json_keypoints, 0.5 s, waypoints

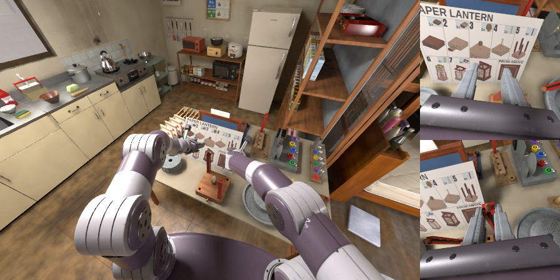R 539 -54 1080, 75 -19 -63, -25 -97 -1, 19. L 594 181 1052, 75 -31 -59, -38 -93 1, 42. Base. Camera 22 15 1674, 69 12 -71, 18 -98 0
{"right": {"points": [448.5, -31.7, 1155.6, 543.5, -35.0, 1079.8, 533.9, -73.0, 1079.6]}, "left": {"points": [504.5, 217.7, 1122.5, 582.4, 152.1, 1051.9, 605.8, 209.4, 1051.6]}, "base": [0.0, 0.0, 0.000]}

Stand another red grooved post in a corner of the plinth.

{"right": {"points": [429.7, -19.0, 1126.4, 522.0, -29.4, 1049.8, 517.5, -48.9, 1049.7]}, "left": {"points": [504.7, 217.4, 1122.3, 582.6, 151.8, 1051.8, 606.0, 209.1, 1051.5]}, "base": [0.3, -0.1, 0.000]}
